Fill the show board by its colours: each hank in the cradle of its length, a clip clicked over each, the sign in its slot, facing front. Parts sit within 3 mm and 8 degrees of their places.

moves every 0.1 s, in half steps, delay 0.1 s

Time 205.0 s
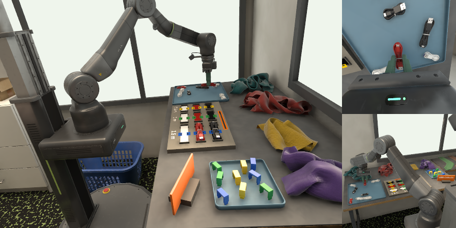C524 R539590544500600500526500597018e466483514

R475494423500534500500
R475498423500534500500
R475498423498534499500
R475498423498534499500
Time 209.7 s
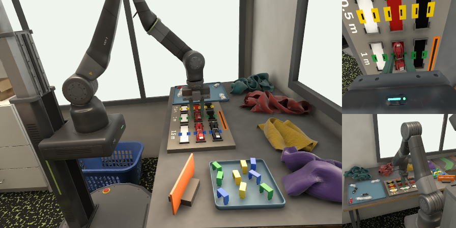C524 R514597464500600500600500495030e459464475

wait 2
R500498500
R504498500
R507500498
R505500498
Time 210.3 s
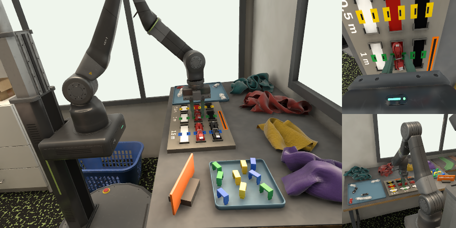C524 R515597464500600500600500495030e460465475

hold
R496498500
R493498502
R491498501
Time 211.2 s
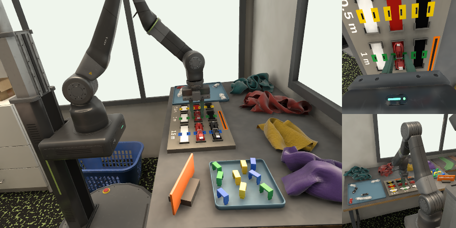C524 R514597464500600500600500495030e459464475

R498468506
R497458520
R496456541
R495466571
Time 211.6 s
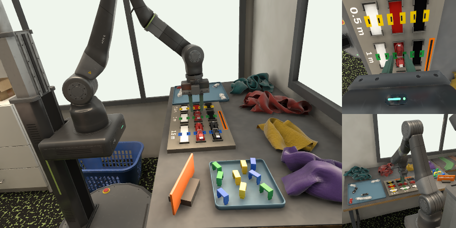C524 R514592466500600500600500495030e455462475

R495480594500498500500
R495490605
R495496607
R495498607
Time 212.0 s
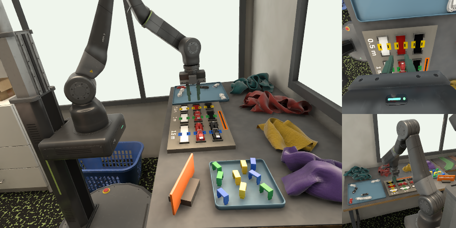C524 R513587488500600499600500496030e450460484

R495498607
R493500606
R493500606502498501500
R495498607
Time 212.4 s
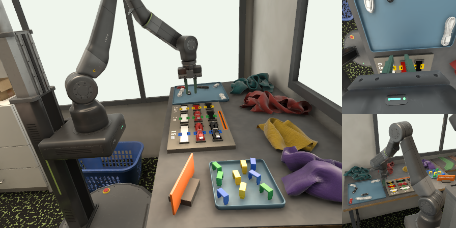C524 R512587509500600499600500496030e449462495

R494498604
R494500602
R495502596
R495504583
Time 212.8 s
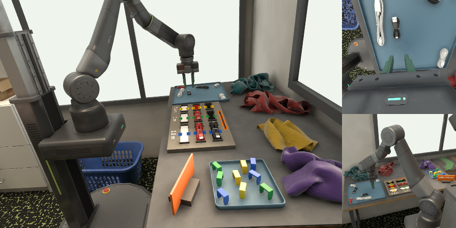C524 R511587533500600499600500496030e448466506

R496504569501498498500
R497504550
R496504533
R498500518502500501500
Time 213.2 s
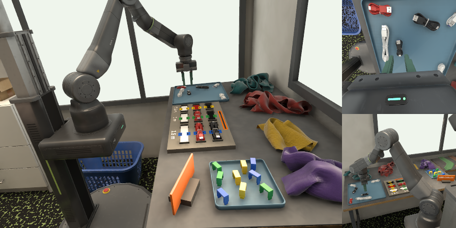C524 R511588550500600499600500497030e448470515

R497498508
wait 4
R499498497
hold
R499498497
hold
hold
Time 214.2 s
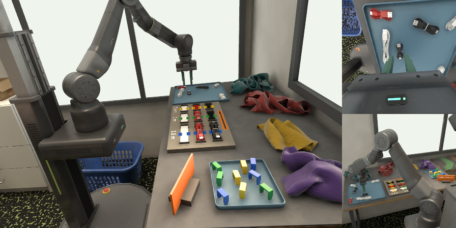C524 R511588552500600500600500497030e449470516

R499508497
R501520498500502500500
R503534499500504500500
R503542499
R499538497
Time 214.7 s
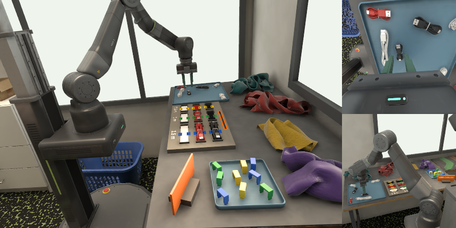C524 R511593552500600500600500496030e451473518

R499530497500500500470
R499516497
R499506497
hold
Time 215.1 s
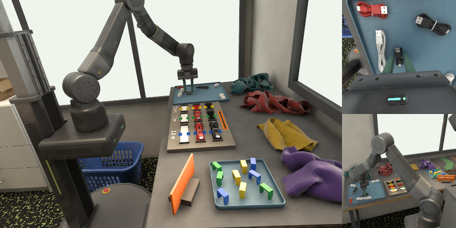C524 R511600551500600500600500496019e453476520

hold
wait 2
R499484497
R498468493
R505454474
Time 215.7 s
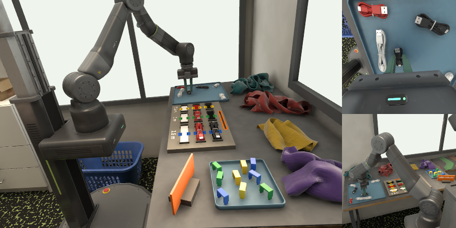C524 R511599551500600500600500496018e453476519

R512448451
R521456427
R526472407
R529488398
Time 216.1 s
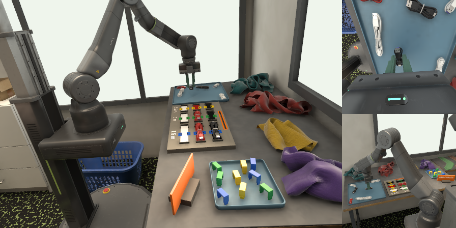C524 R515589539500600500600500496018e451470511

R530496396
R530498396
R528498395
R527500397
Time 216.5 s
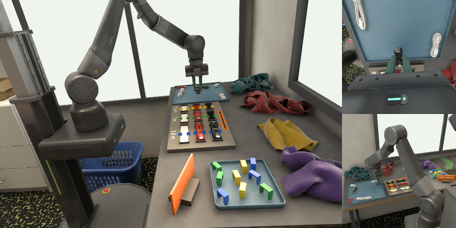C524 R521588519499600500600501496018e455467500

R526504405
R522508417
R519510430
R512508449
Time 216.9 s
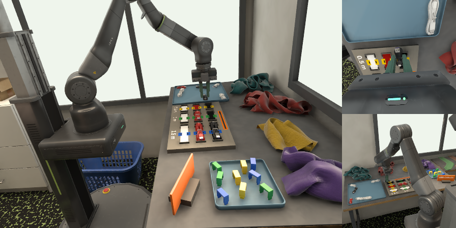C524 R528589496500600500600500496018e460467491

R508506467
R502504482
R502502490500502500500
hold
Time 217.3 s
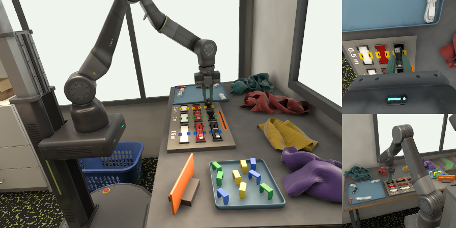C524 R530591489500600500600500495018e462468487

R498498499
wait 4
R498506499
R498512499
R498514499
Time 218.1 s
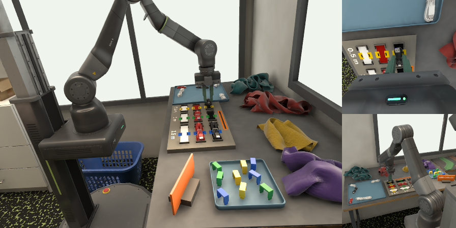C524 R530591489500600500600500495018e463469487

R498512499501500498500
R498512499
R498510499
R498508499
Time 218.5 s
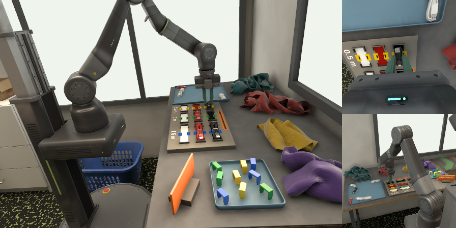C524 R530595489500600500600500495018e464470487

R498508499500500500512
R498506499
hold
R498500499
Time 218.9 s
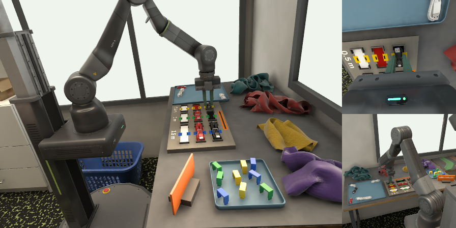C524 R530597489500600500600500495018e465471488

hold
hold
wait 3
R498484499
R497470503
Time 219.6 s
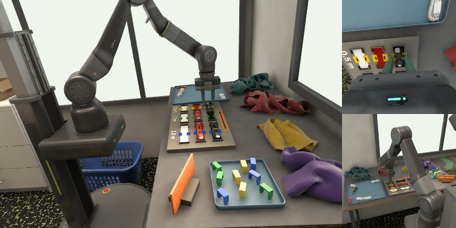C524 R530597489500600500600500495030e466471488

R489458517500502500500
R481456535
R469466561500504500500
R460480581500506500500
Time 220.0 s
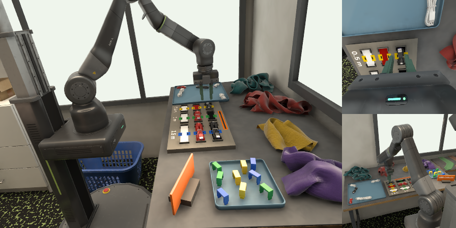C524 R528589494500600500600500494030e460467489

R456490590500504500500
R455496592500504500500
R454500592500506500500
R454500592502506501500
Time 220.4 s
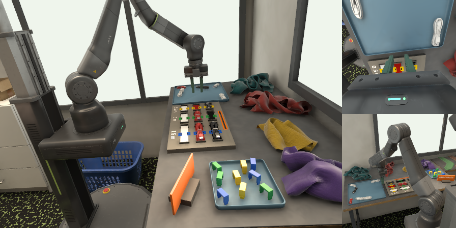C524 R520586510500600500600500491030e453465497

R454498592502504501500
R454498590500504500500
R455500588500506500500
R459502583502506501500
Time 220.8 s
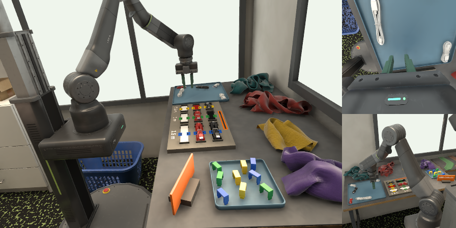C524 R510587531500600499599500487030e447465507

R465504572502504501500
R470504559503504499500
R478504543
R483502528500502500500
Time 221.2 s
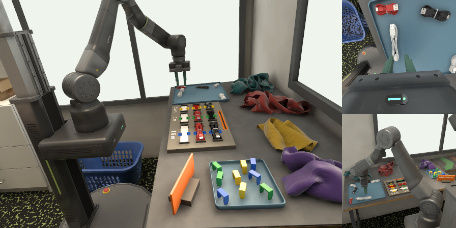C524 R501588550500600500598500482030e443466514

R490502516
R495500507
hold
hold
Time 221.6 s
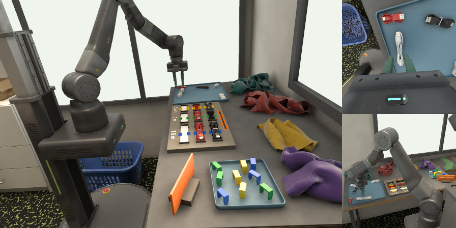C524 R499589555500600499598500481030e442467517

R500508500502502501500
R502520501502504501500
R502534501500504500500
R500542500
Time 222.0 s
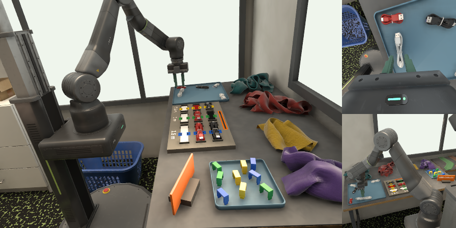C524 R499591555500600500598500480030e443468518

R500540500
R498530499500500500470
R498516499
R498504499
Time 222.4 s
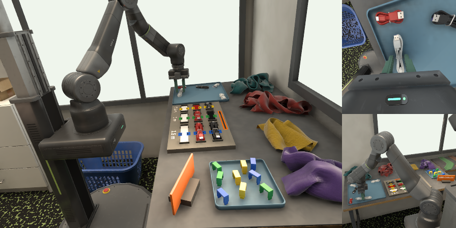C524 R499600555500600500598500479030e446473522

R499500497
hold
hold
hold
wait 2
